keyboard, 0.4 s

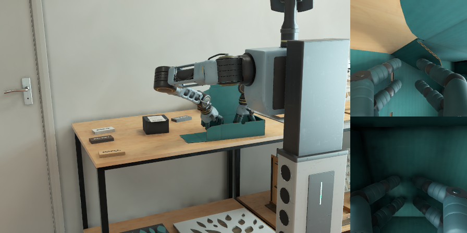R 335 529 1912, 0 100 6, -96 2 -27, 16, tips 19 -19 129, 19 13 128, -19 14 129, -19 -14 129. L 183 501 1899, 33 73 60, 81 -55 22, 21, tips 19 19 132, 19 -18 131, -19 -19 132, -19 18 131. Base. Camera 545, -1 23 97, 100 3 0

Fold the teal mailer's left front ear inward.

R> z3 thumb 0 -2 0 index 0 2 1 middle 0 2 1 ring 0 -3 1 L> a62 r6 s78 k11 e9 l8
